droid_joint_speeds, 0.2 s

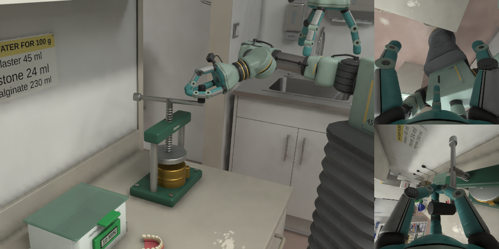R joints 93 64 -84 136 52 -86 -76, 565 -267 327, 96 4 -29, -29 -1 -96, 0, tips 0 -6 145, 2 3 145, -8 0 147. L joints 140 5 -84 83 -87 129 -49, 309 -46 486, 0 0 -100, 0 -100 0, 142, tips 0 82 147, 71 -41 147, -71 -41 147. Torso joints 442. Camera 950 767 643, -32 -88 -36, -94 33 4

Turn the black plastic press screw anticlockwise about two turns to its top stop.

[-0.06, 0.29, 0.03, -0.61, -0.10, 0.98, -0.81, 0.68, 0.000, 0.000, 0.000, 0.000, 0.000, 0.000, 0.002, -0.005, -0.001, -0.01, 0.03, 0.00, 0.02, 0.00, -0.01, -0.01, 0.00, 0.000, 0.000, 0.000, 0.000, 0.000, 0.000, 0.000, 0.000, 0.000, 0.000]
